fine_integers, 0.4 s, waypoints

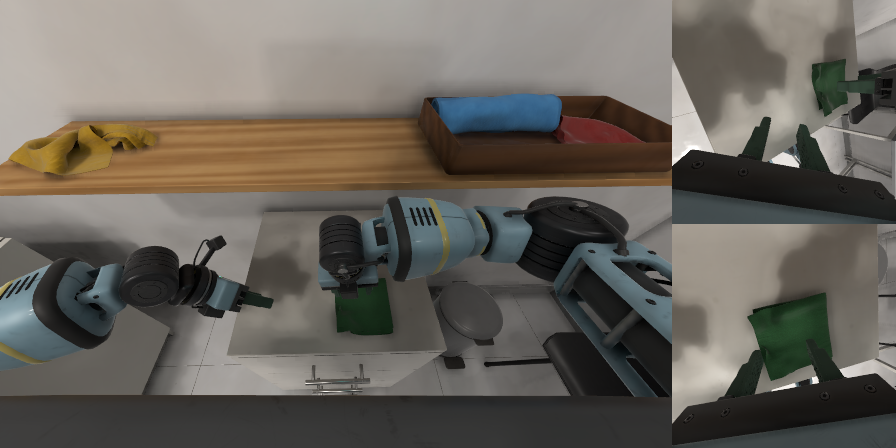R 414 -38 831, 9 -15 -99, 1 -99 15, 60. L 387 166 840, 14 -58 -80, -43 -77 48, 37. Base. Head 0 49. Camera 186 0 1324, 66 0 -75, 0 -100 0
41426,-3765,83075,29912,208,1345,6041,38668,16555,83981,24862,-5086,3626,3707,0,0,0,18,8514

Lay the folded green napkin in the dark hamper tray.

41524,-8813,83879,31128,96,2138,5641,38660,16542,83984,24870,-5088,3625,3707,-17,-2,0,23,8494
